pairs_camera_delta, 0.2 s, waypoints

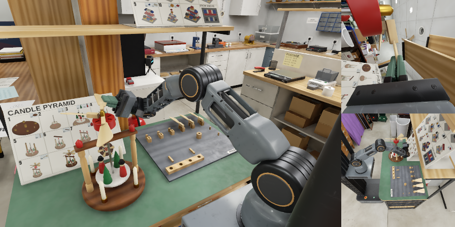R -238 -47 712, -74 -12 -66, 43 -84 -32, 2. Base. Camera 622, 2 -88 -47

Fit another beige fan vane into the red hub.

position x=+0 y=+5 z=+2 grip=-2 | base forward=+0 left=+0 turn_left=+0.0
